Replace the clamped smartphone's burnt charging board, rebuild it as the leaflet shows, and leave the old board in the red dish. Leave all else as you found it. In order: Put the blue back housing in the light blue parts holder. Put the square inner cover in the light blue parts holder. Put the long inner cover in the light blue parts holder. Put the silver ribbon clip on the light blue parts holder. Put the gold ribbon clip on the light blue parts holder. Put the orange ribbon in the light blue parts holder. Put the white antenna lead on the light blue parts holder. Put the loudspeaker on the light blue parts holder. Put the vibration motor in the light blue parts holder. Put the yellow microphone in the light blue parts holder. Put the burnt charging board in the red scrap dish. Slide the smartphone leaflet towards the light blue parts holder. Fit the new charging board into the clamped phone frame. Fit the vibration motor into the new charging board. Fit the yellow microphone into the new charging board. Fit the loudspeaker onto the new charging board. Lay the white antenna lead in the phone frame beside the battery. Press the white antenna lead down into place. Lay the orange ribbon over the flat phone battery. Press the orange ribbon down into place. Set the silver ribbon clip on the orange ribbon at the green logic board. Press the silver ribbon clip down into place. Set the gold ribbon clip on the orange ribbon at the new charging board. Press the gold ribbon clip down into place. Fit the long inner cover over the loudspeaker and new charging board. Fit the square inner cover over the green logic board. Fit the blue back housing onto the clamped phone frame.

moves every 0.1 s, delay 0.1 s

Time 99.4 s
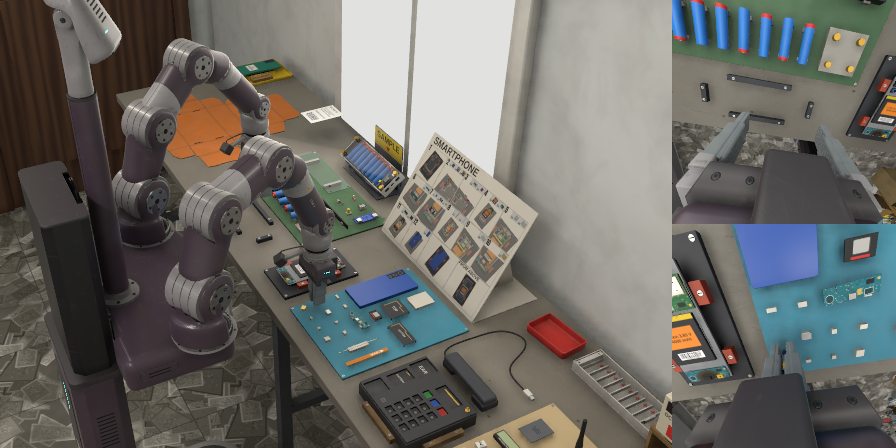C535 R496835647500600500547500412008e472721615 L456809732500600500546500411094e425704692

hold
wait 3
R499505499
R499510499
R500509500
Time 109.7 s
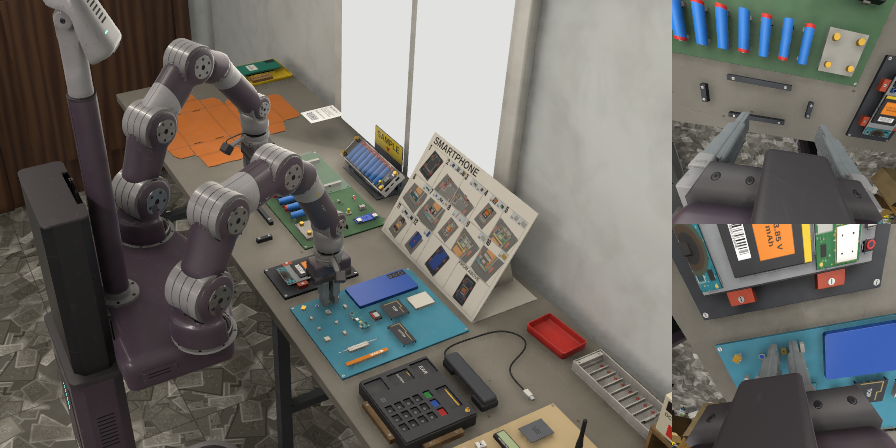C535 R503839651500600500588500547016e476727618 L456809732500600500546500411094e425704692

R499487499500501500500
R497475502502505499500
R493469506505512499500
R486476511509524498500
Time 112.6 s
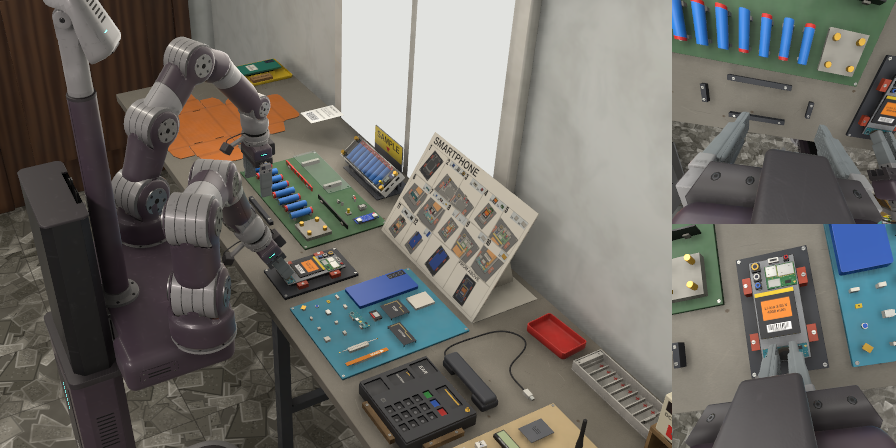C535 R478833673544587523547500411016e446732613 L456809732500600500546500411094e426703693

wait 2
R500500498500500500495
hold
R500501498500500500497
hold
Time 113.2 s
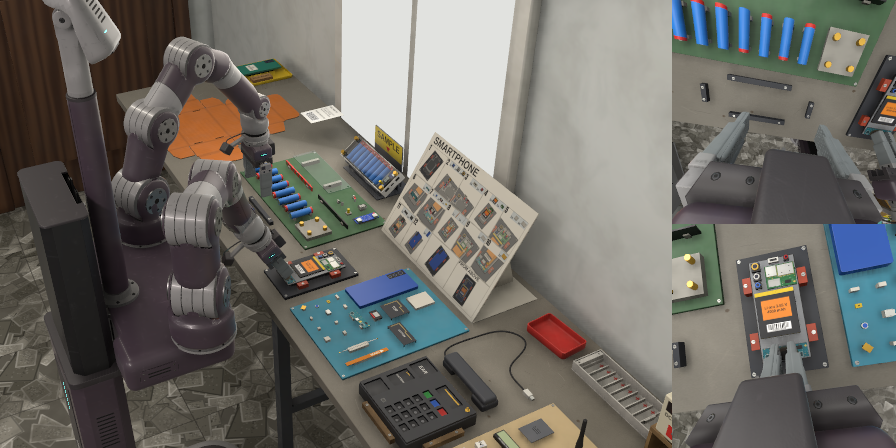C535 R478833673544587523547500411008e446732613 L456809732500600500546500411094e426703693

R500501499500500500497
hold
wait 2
R500498499
R500493499
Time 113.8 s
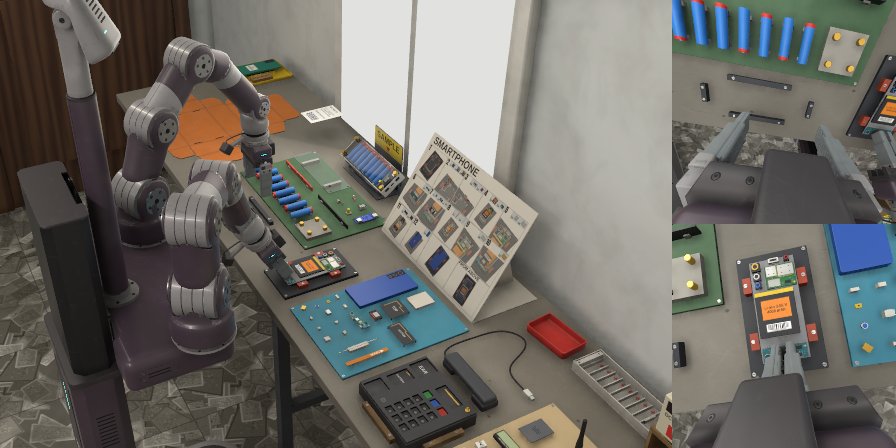C535 R478833673544587523547500412008e446732613 L456809732500600500546500411094e426703693

R500485499
R499478499
R496470497
R494463496
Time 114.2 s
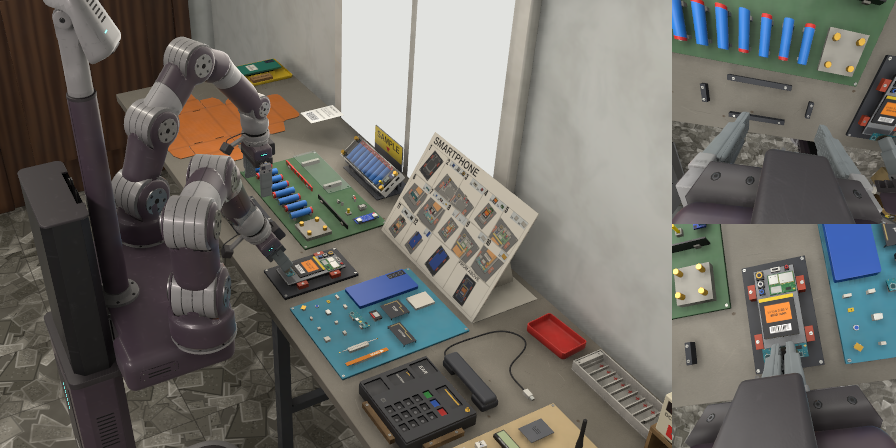C535 R477824672544587524547500412008e445725610 L456809732500600500546500411094e426703693

R491461494e496470488 Le500501500
R489461493e495466491 Le500502500
R490465493e496469492 Le500502500
R492471494
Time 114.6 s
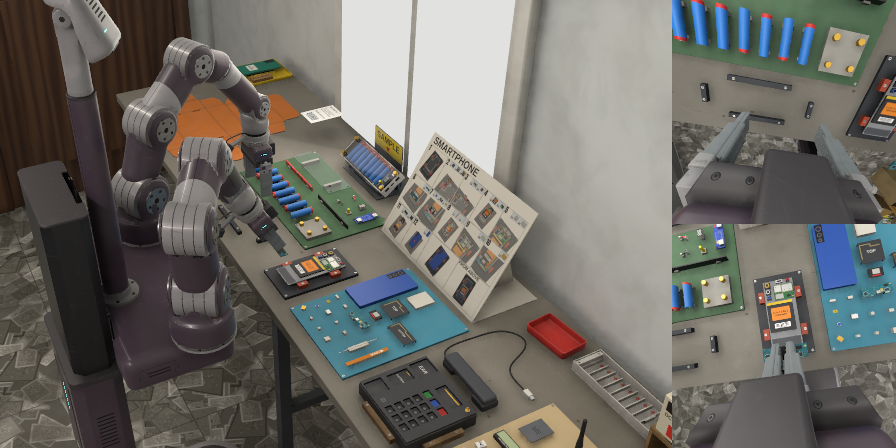C535 R473809670544587524547500412008e444715606 L456809732500600500546500411094e426703693

R494480496
R496488497
R498494498
hold
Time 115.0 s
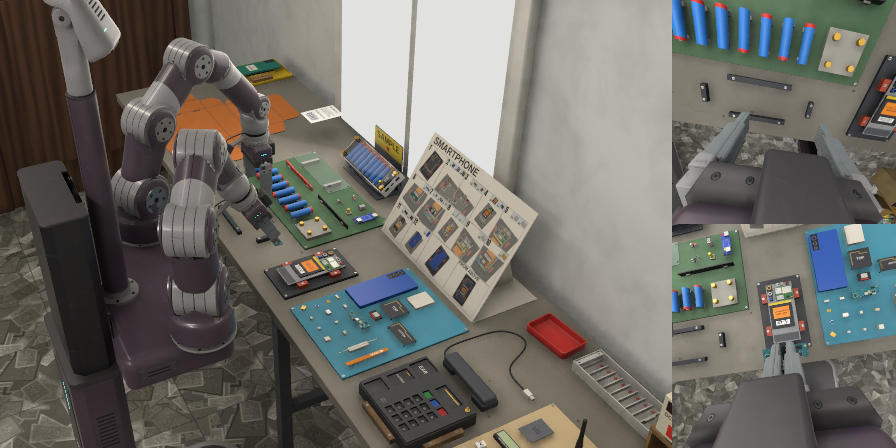C535 R471801669544587523547500412008e442708602 L456809732500600500546500411094e425703693

hold
hold
B503497500
B511489500
B522479500
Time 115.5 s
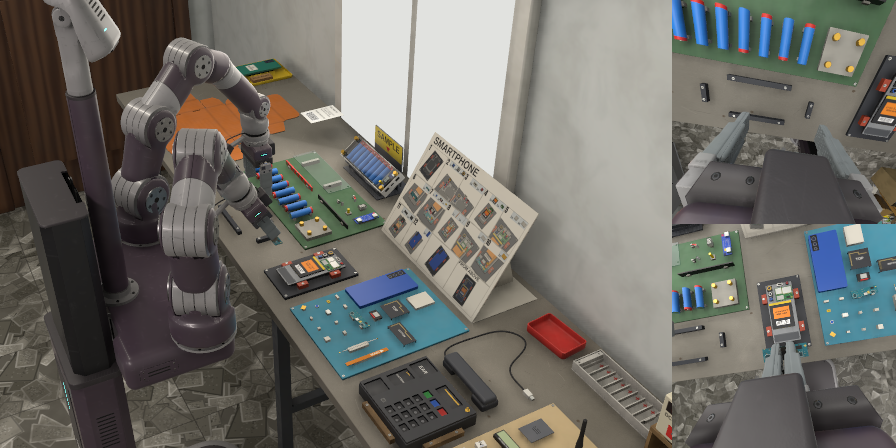C535 R471801669544587523547500412008e443708602 L456809732500600500546500411094e426703692

B531470500
B537464500
B539462501
B536465501
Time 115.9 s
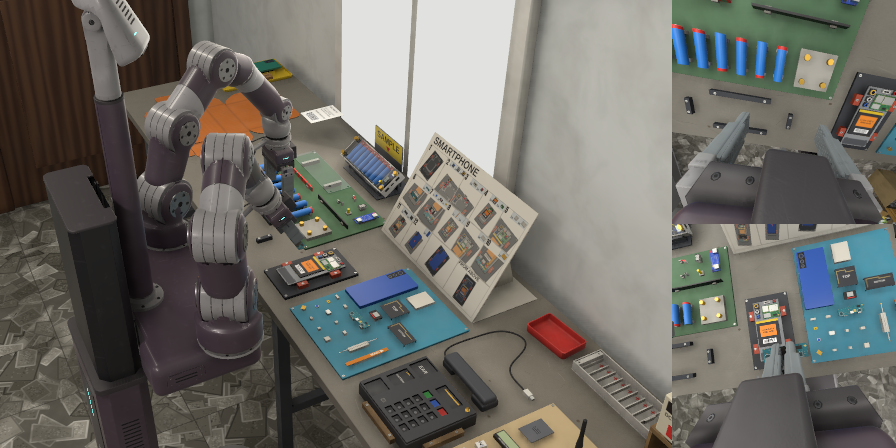C535 R491801662544587523547500411008e466708595 L477809726500600500546500411094e449703685

B530471500
B521480500
B510491500
hold
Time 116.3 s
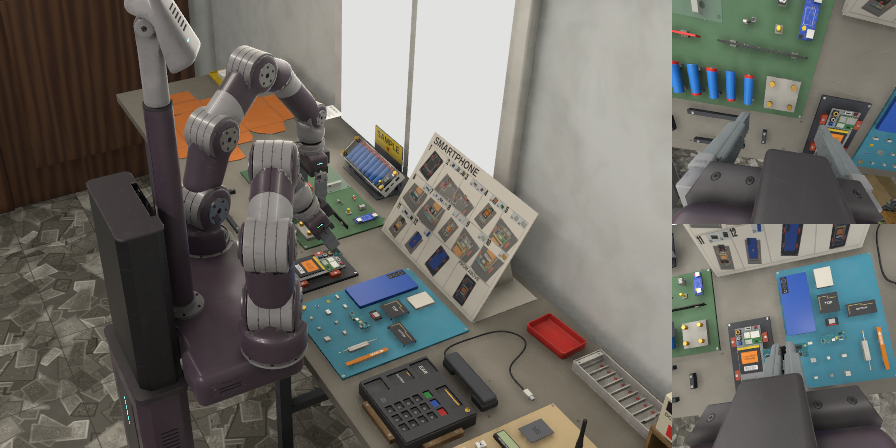C535 R508801658544587523547500412008e478708591 L493809721500600500546501411094e461703682

hold
hold
hold
hold
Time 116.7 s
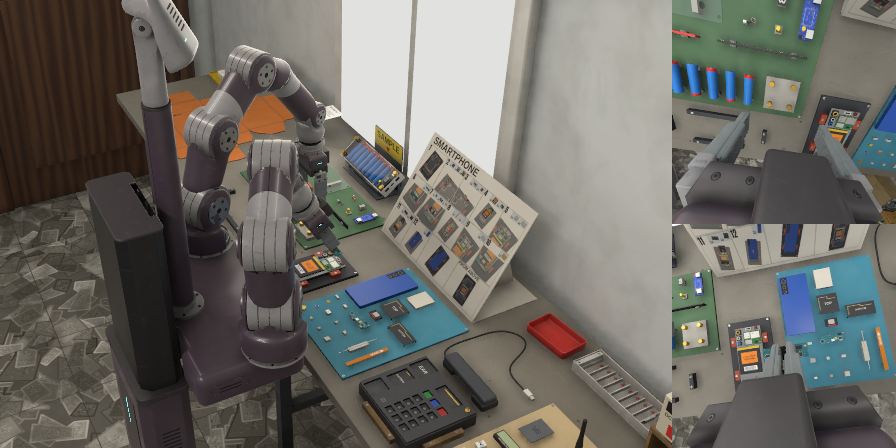C535 R506801659544587523547500412008e478708591 L491809722500600500546500411094e461703682

hold
hold
hold
hold
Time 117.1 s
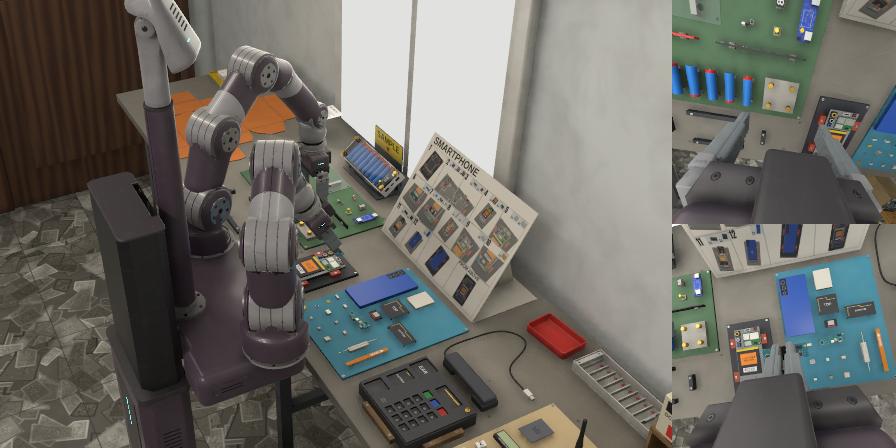C535 R507801659544587523547500412008e478708591 L492809722500600500546500411094e461703682

hold
R502499499
R509499502
R520498506500501500500
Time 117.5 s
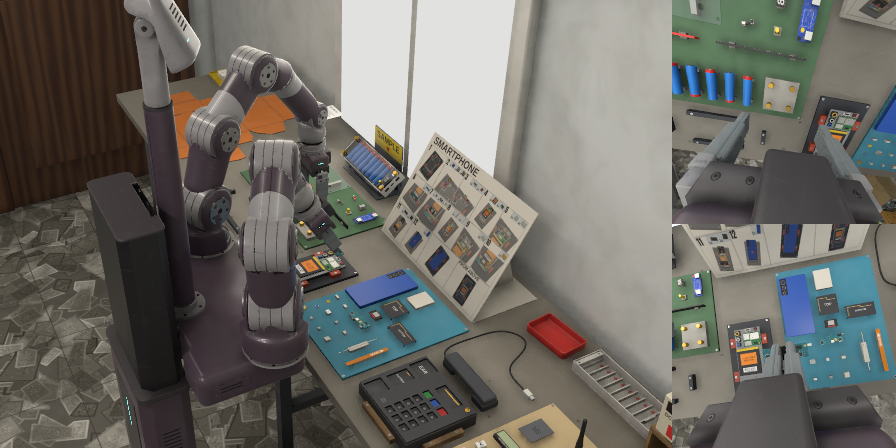C535 R508801659544587523547500412008e479708592 L492809722500600500546500411094e461703682

R533499510
R546499512e519501517 Le500501500
R558500512501501499500e526501520 Le500502500
R568502509e532505519 Le500502500
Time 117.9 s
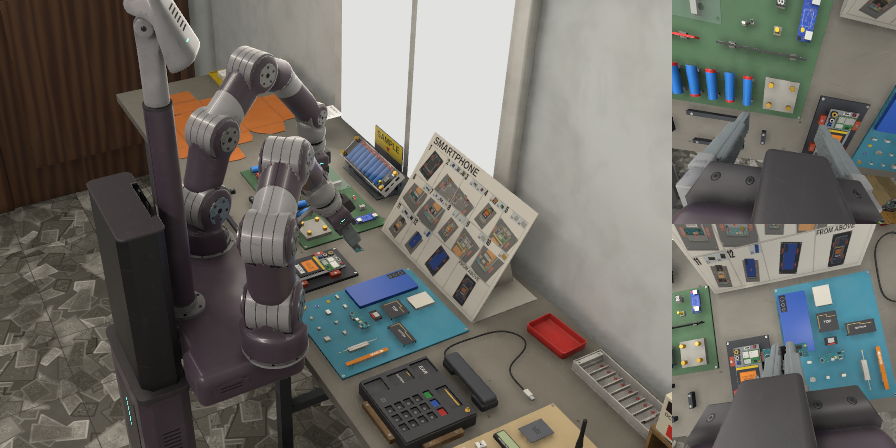C535 R521801663544587522546500411008e484709597 L492809722500600500546500411094e461704682

R578504504e539508517 Le500502500
R585505497
R589507489500499499500
R590509480
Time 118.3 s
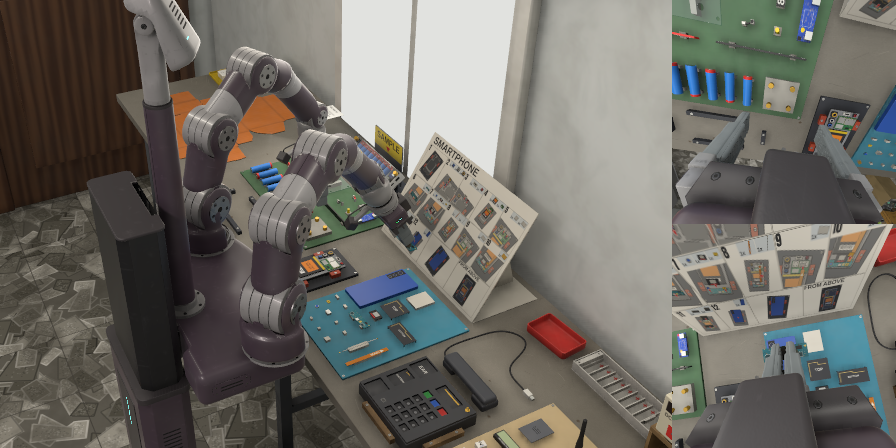C535 R559804664544587522545500411008e507714605 L492809722500600500546500411094e461704682

R588509472
R583509464
R576510459
R569510454
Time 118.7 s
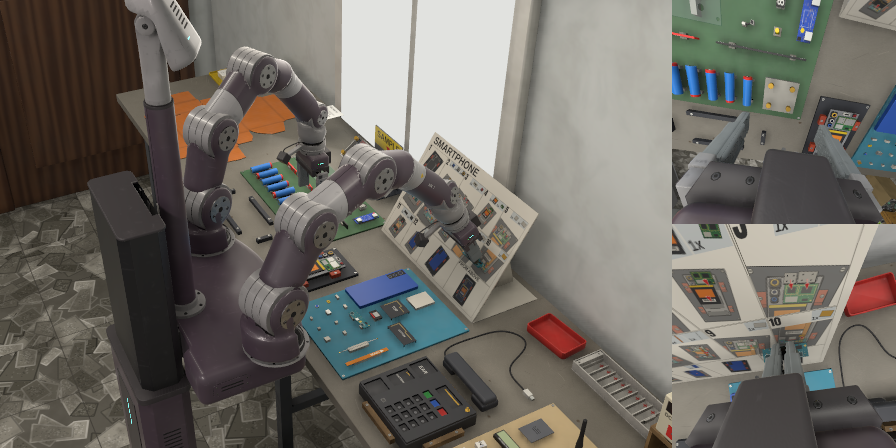C535 R597809651543587522546500411008e528723601 L492809722500600500546500411094e461704682

R563510451
R556509450501500499500
R547508453
R536508459
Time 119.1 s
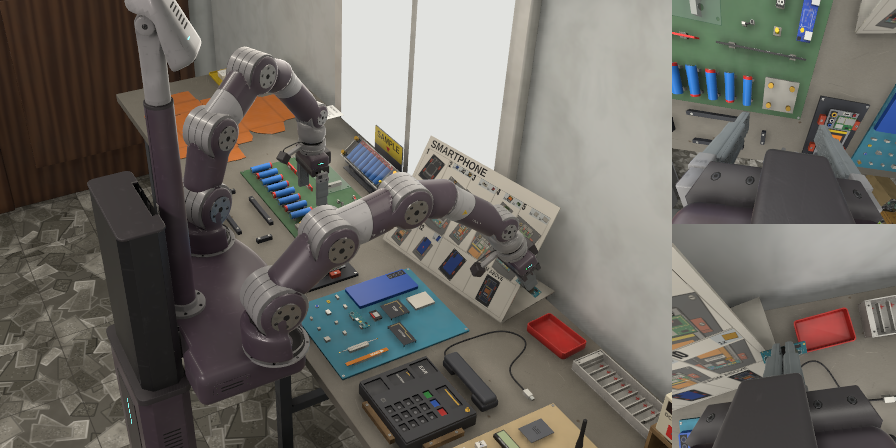C535 R623813630543587524547501412001e543733590 L492809722500600500546500411094e461704682

R490497509500500500500
hold
hold
hold
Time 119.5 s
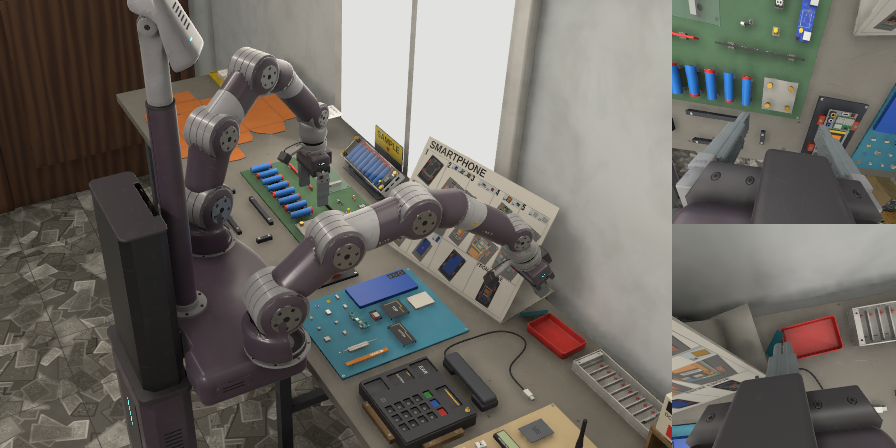C535 R623813630543587524547501412001e541732591 L492809721500600500546500411094e461704681

hold
R502503495 Le498505497
R504507492
R509514487
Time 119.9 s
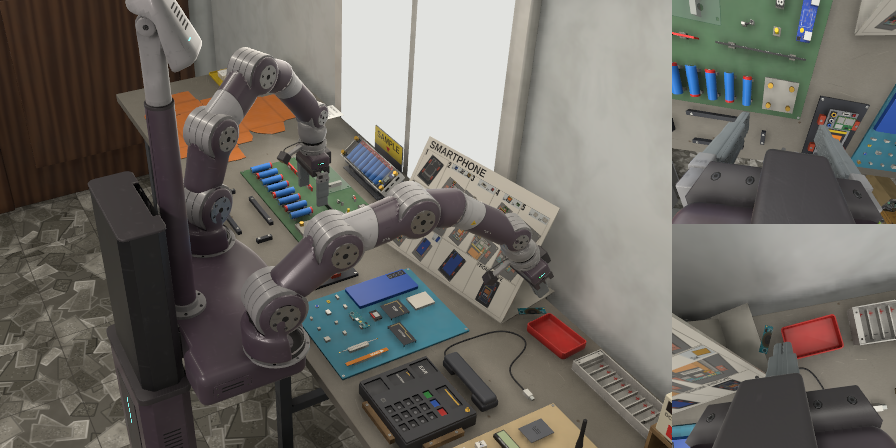C535 R624815629543587523547501412001e542734591 L492809721500600500546500411094e460705681

R514519482500500499500
R516524479
R516522480500501499500
R512515484
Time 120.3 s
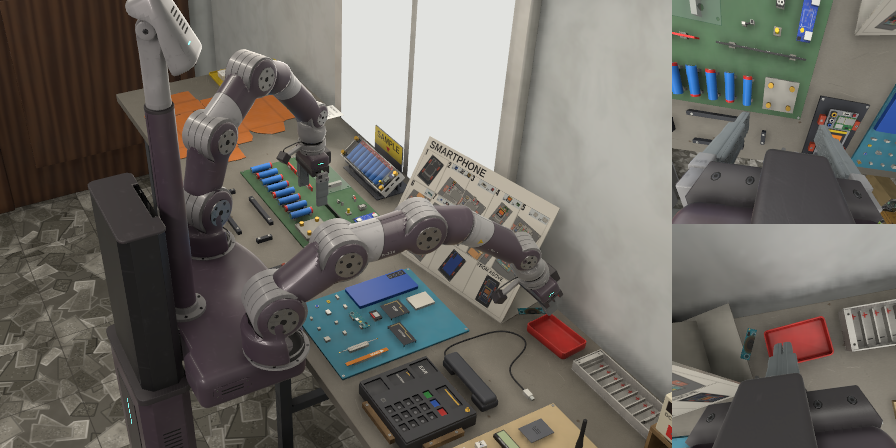C535 R630824621543587523547500412001e547743587 L492809722500600500546500411094e460705681

R507507489
R502502494
hold
hold
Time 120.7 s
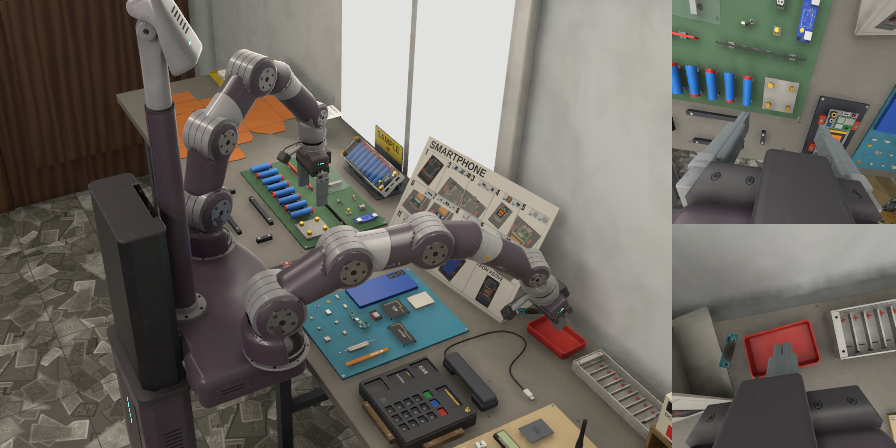C535 R633827618544587523546500411001e548746586 L492809721500600500546500411094e460705681

hold
hold
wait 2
R497498500500498500515
R494497500500496500500
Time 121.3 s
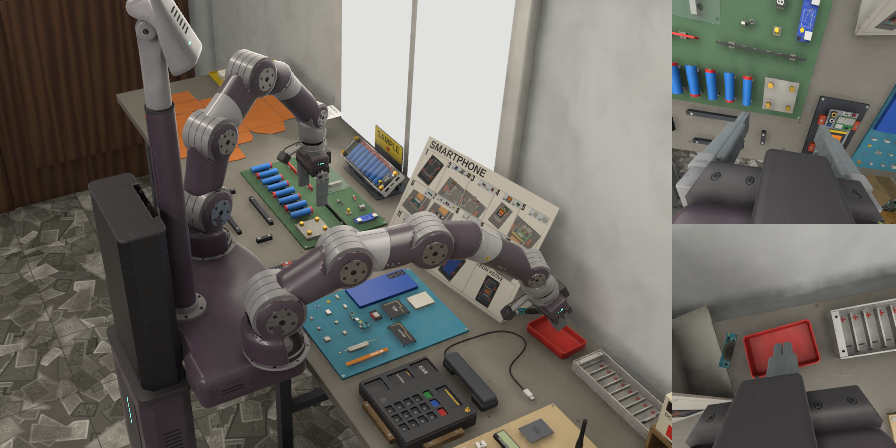C535 R633827618544587524547500412015e548746585 L492809722500600500546500411094e460705681

R490495499500493500500
R485493500499489501500
R480492500498486502500
R478491500498485502500
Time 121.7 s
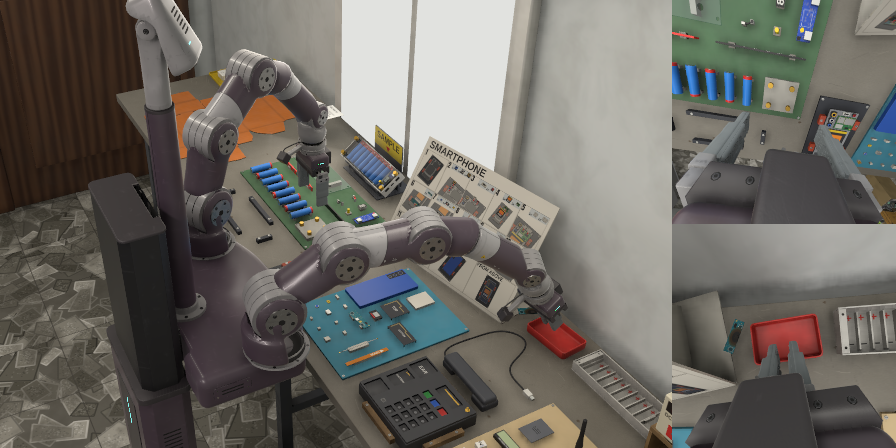C535 R626825618538588529560499420016e546740584 L492809722500600500546500411094e460705681

R477491500499484502500
R476491500499484502500
R476491500498484502500
R477492500498484502500
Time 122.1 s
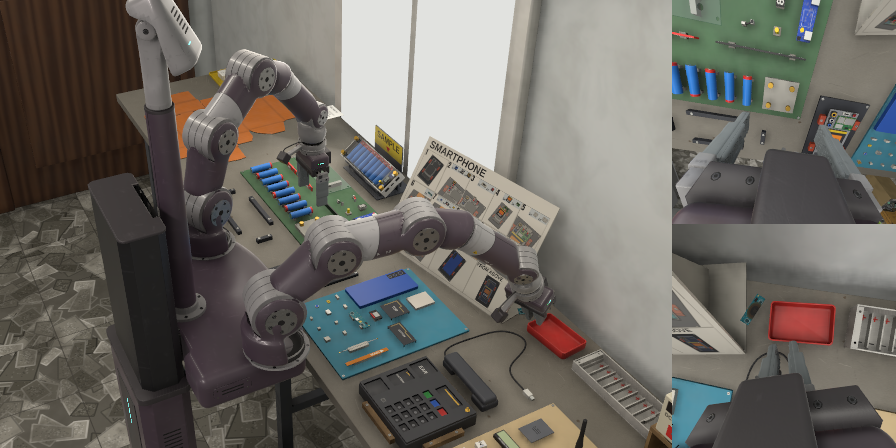C535 R618822618530589534576499435016e544735582 L492809721500600500546500411094e460705681

R479493500499486502500
R482494500499488502500
R487495500499491501500
R492496500499495501500
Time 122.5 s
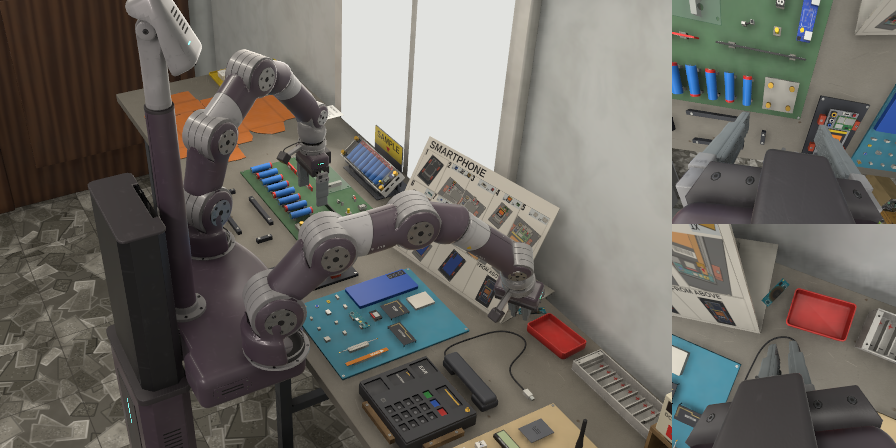C535 R610819619521590537587500451016e541731581 L492809722500600500546500411094e460705681

R496498499500498501500
R498499499500499500500
hold
hold
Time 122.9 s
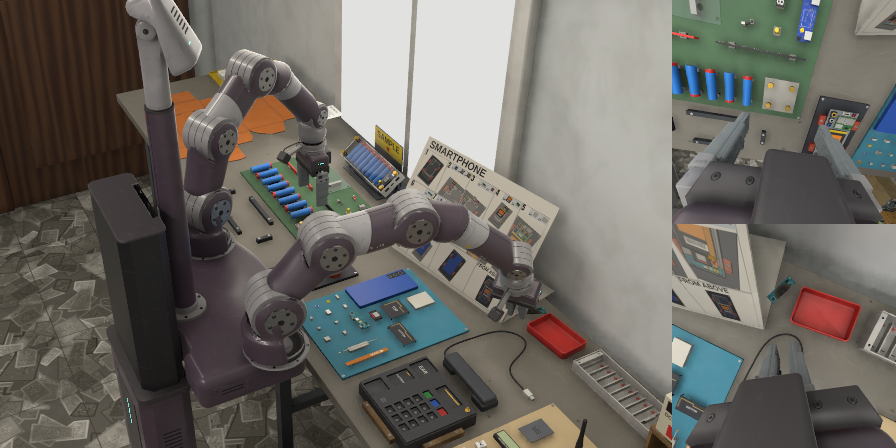C535 R608819619519591538589500454016e540730581 L492809722500600500546500411094e460705681

hold
B506494500
B516483500
B526473500
B534466500
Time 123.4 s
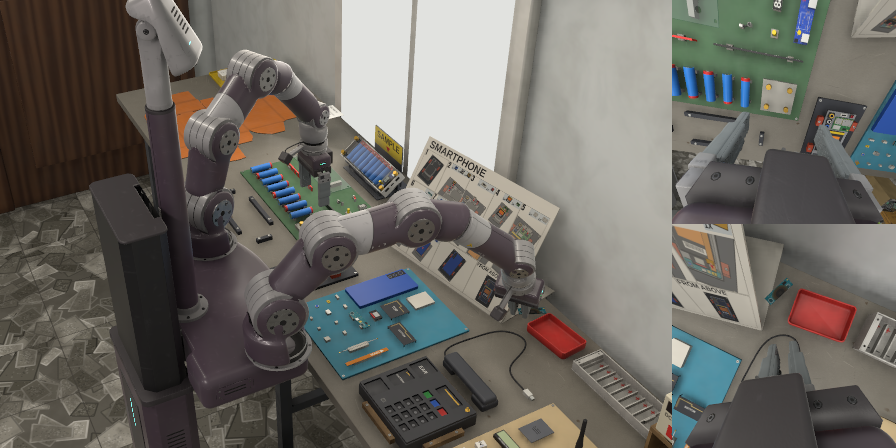C535 R613818617520591537589499454016e549730578 L497809720501600500546500411094e469705678

B538462500
B537462500
B532467500
B524475500
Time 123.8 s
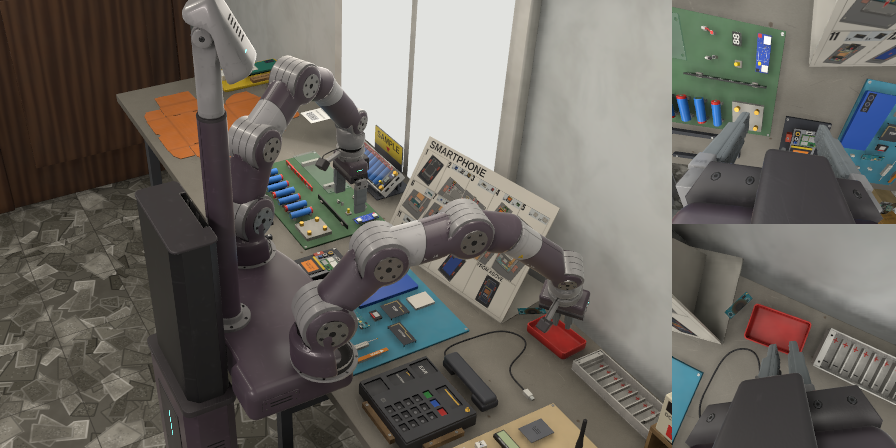C535 R637819609519591538589500454016e570730571 L521809712500600500546500411094e490705671

B513486500
hold
hold
hold
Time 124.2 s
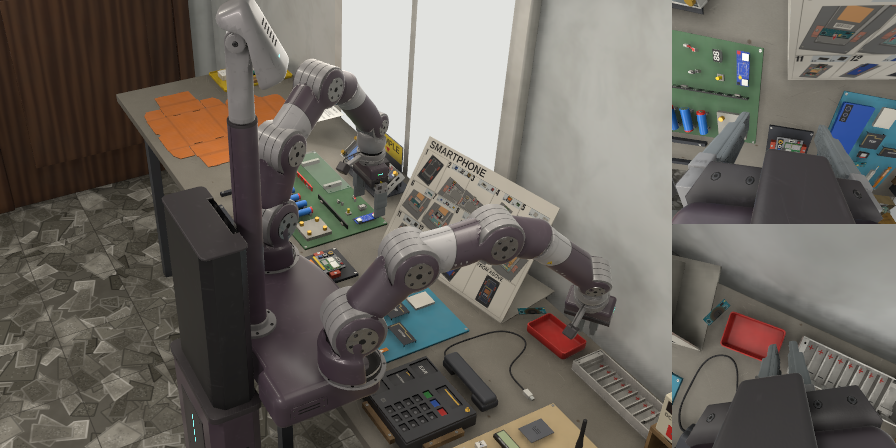C535 R643819607519591538589500454016e575729569 L527809710500600500546500411094e495705669

hold
hold
hold
hold
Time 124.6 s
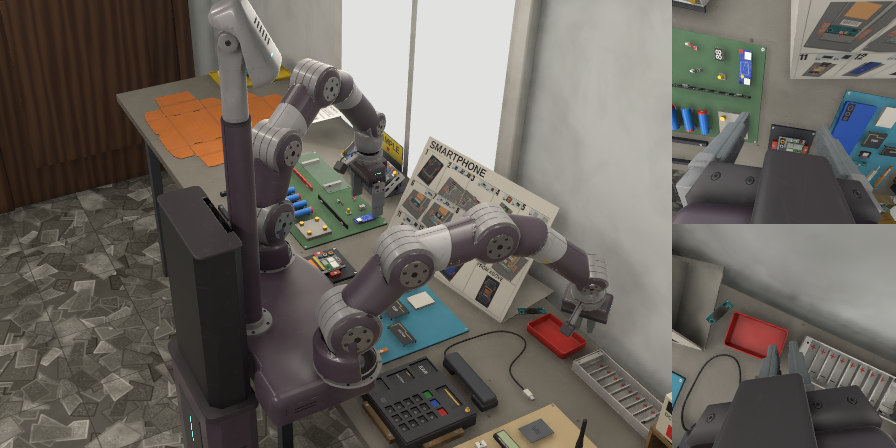C535 R643819607519591538589500454016e575730569 L527809710500600500546500411094e495705669

hold
hold
hold
R498500502501498500500
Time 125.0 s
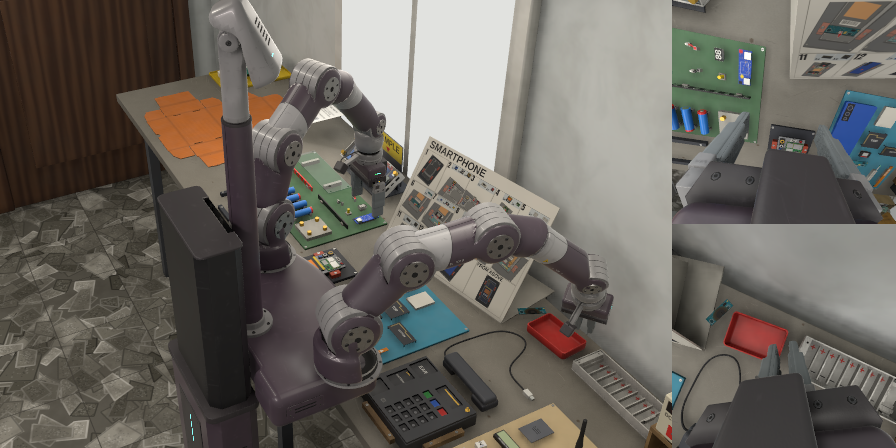C535 R643818607519591538589500454016e575730569 L527809710500600500546500411094e495705669

R495500506502496500500
R492501511503493499500
R489502516504491499500
R486503521505488499500
